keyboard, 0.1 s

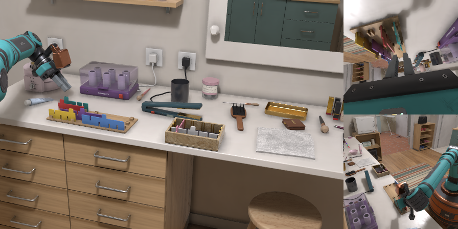R -405 590 1552, 67 71 -21, 30 0 95, 14. Camera 690, 1 41 91, 100 -3 0

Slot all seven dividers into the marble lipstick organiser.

> f1
